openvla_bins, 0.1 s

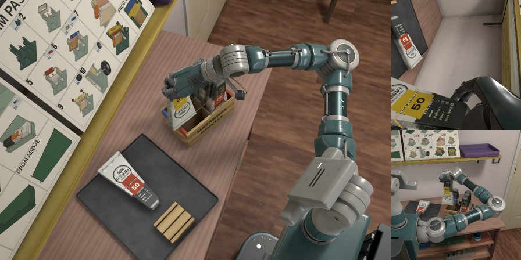R -60 -138 1135, -48 -18 86, -73 62 -28, 45, tips 15 15 124, 24 76 125, 6 74 125, -10 43 56, -22 42 51. Base. Camera 1317, -4 -45 -89

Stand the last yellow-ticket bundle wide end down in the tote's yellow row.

134 123 130 128 128 128 80 128 128 128 128 128 128 128 128 128 128 128 128 128 128 128 128 128 128
